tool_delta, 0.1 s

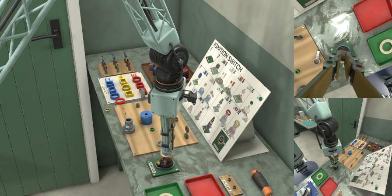R 56 851 999, 0 100 1, -31 1 -95, 10. Base. Camera 938, -1 55 83, 100 2 0

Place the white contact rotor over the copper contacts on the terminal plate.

R501500502499500500498 B500500500
